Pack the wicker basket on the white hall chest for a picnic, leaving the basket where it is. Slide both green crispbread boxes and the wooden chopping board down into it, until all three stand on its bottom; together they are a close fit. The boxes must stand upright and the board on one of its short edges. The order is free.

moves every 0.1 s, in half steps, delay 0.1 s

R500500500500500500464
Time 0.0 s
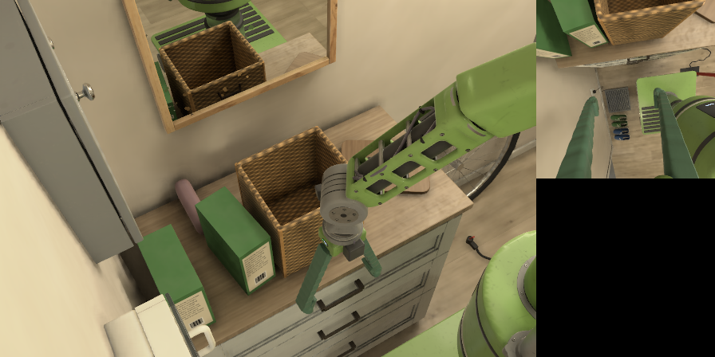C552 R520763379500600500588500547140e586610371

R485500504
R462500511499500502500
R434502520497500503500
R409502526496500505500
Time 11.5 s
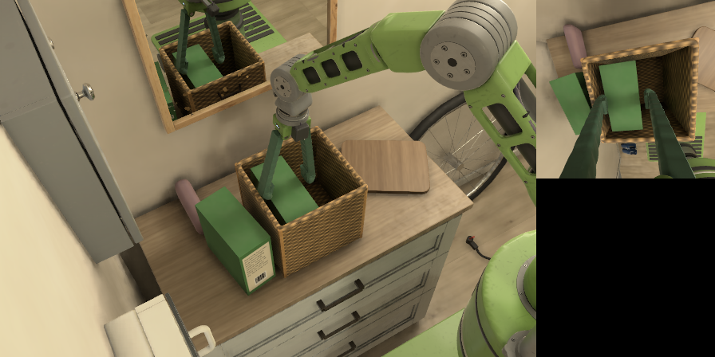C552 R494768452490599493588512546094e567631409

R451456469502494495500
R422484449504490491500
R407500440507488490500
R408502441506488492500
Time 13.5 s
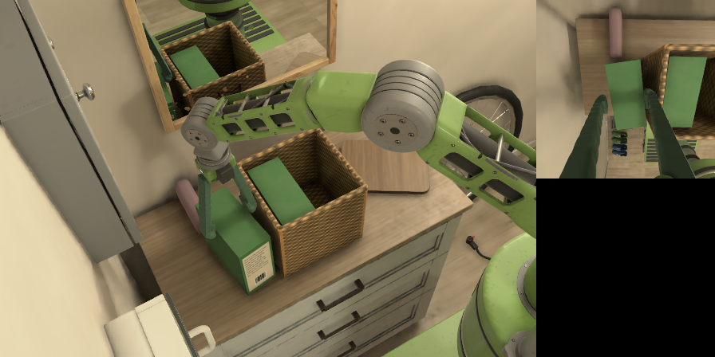C552 R460773430500600500580500560094e542652398

R502516501
R502510501
R502506501
R500502500
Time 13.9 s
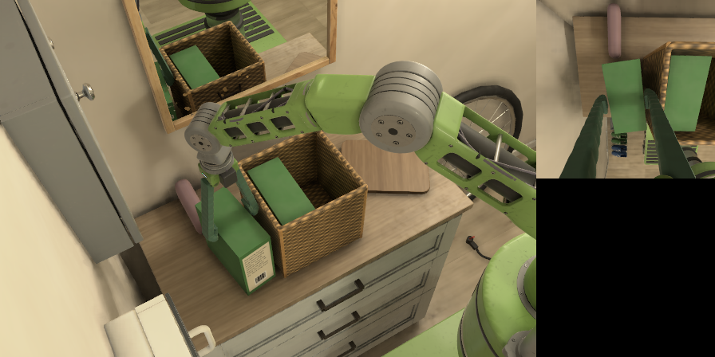C552 R460777430500600500580500560094e542653399

hold
R499498502500500500492
hold
R500500500
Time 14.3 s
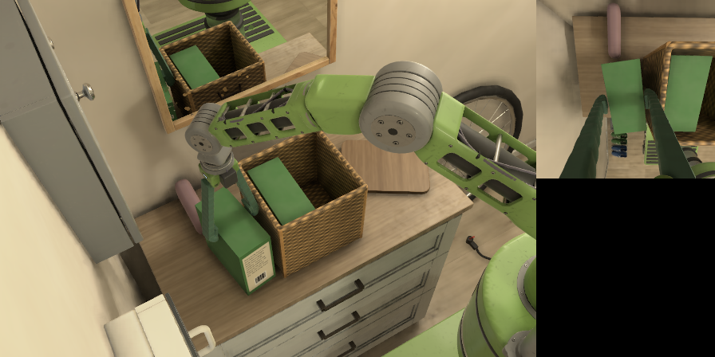C552 R460777430500600500580500560094e542653399

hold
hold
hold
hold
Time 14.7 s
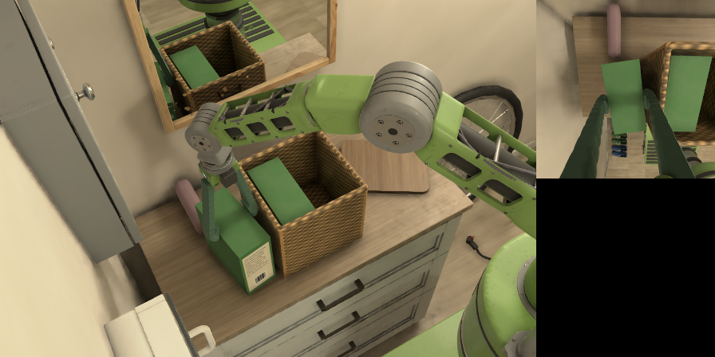C552 R460777430500600500580500560089e542653399

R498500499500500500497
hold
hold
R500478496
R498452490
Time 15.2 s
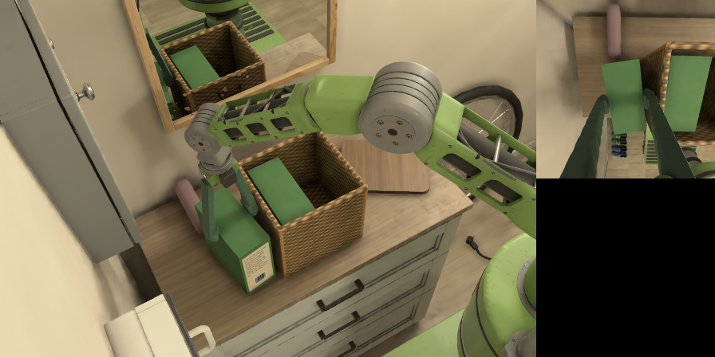C552 R460775430500600500580500560089e542652398

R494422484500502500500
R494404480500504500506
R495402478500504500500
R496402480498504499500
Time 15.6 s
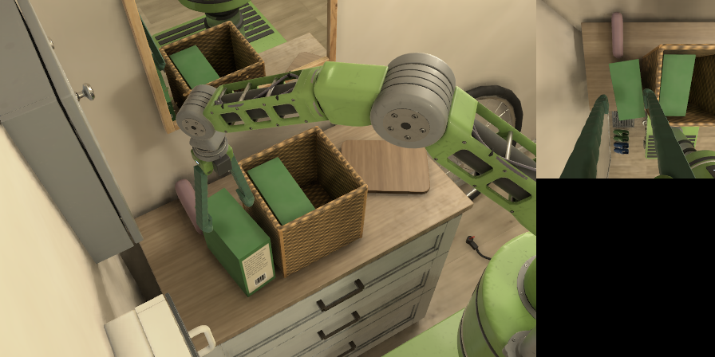C552 R459756426499600501581500558087e546644394

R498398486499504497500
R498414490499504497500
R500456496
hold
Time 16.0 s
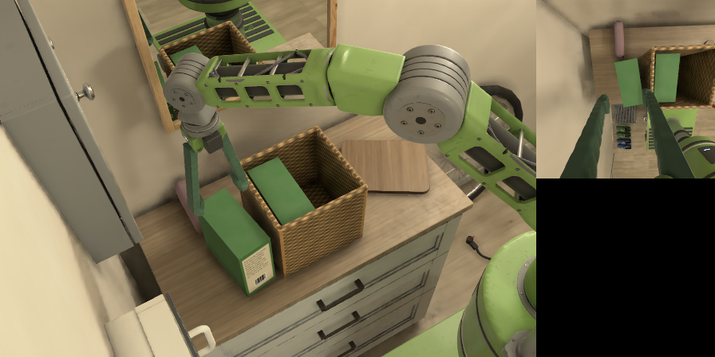C552 R459739424500600500583500556085e549641393

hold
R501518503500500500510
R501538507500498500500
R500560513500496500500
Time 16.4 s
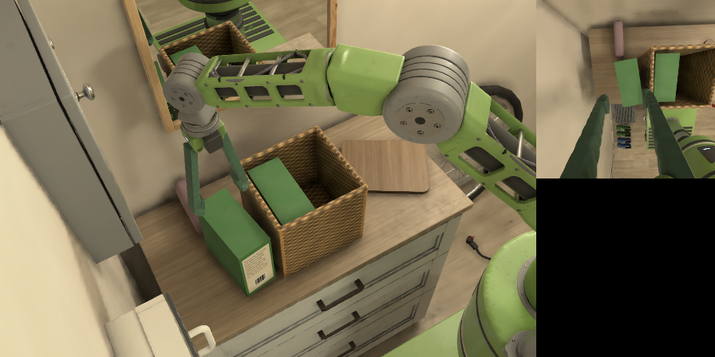C552 R459743424500600500583500557085e548642393

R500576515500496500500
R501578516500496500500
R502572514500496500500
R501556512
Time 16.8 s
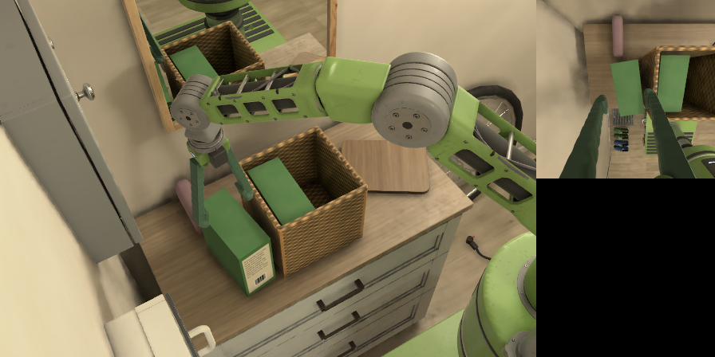C552 R459759428501600500581500559095e545648396

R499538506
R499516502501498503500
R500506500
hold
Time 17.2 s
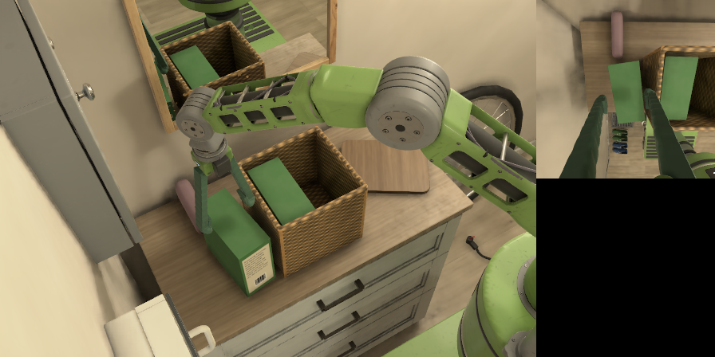C552 R459765429500600500580500560095e544649397

hold
R500510500
R501522498500498500500
R501530498
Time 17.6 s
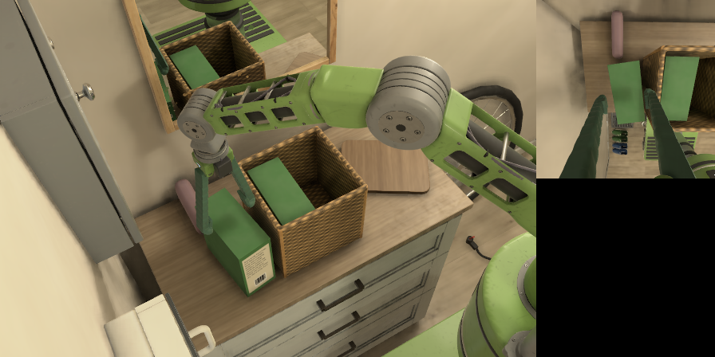C552 R459767428500600500580500560095e544649397

R500530500
R503528503
R506526505
R506522505
